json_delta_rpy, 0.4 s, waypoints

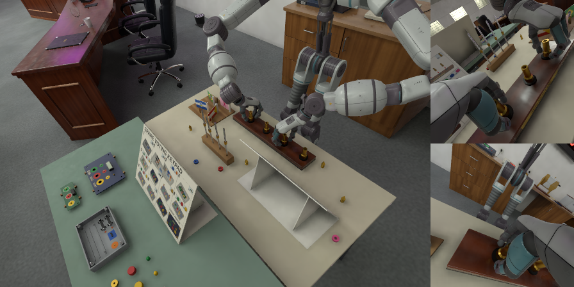R 485 -12 60, 1 1 -100, -98 19 -1, 36, tips 21 30 153, 34 86 155, 9 87 154. L 480 240 60, -1 -2 -100, -91 41 0, 38, tips 21 -28 153, 34 -86 155, 9 -87 154. Base. Camera 1160 815 1017, -31 -61 -73, -80 58 -14

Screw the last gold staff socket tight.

{"right": {"position": {"x": -0.6, "y": 0.4, "z": 0.1}, "rotation": {"roll": -0.5, "pitch": 0.9, "yaw": 42.3}, "grip": 0.18, "thumb": {"thumb_x": 0.1, "thumb_y": 8.3, "thumb_z": 0.0}, "index": {"index_x": 0.0, "index_y": -8.7, "index_z": 0.0}, "middle": {"middle_x": 0.0, "middle_y": -7.1, "middle_z": 0.0}}, "left": {"position": {"x": -0.9, "y": 0.1, "z": -0.7}, "rotation": {"roll": 0.6, "pitch": -0.4, "yaw": 40.4}, "grip": 0.19, "thumb": {"thumb_x": 0.0, "thumb_y": -5.2, "thumb_z": 0.0}, "index": {"index_x": 0.0, "index_y": 10.0, "index_z": 0.0}, "middle": {"middle_x": 0.0, "middle_y": 8.7, "middle_z": 0.0}}}
